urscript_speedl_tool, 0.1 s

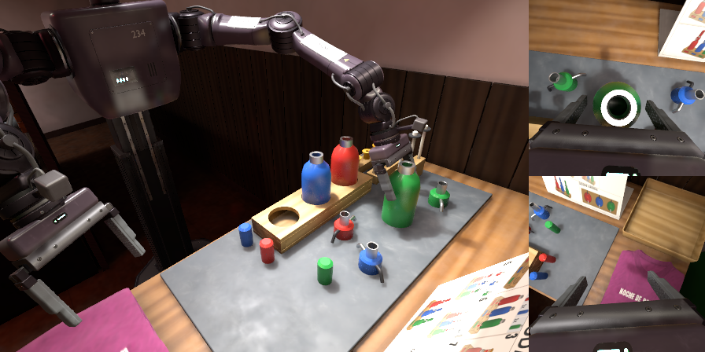R -250 330 284, 42 89 -16, -36 0 -93, 110. L 314 461 643, 31 89 -34, -74 0 -67, 106. Base. Camera 585, -4 53 85, 100 8 0

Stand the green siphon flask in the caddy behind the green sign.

speedl(in_tool([0.000, 0.000, 0.000, 0.00, 0.00, 0.00]), a=5) # right
rq_move(0) # right
speedl(in_tool([0.000, 0.000, 0.000, 0.00, 0.00, 0.00]), a=5) # left
rq_move(92) # left
set_base([0.000, 0.000, 0.00])
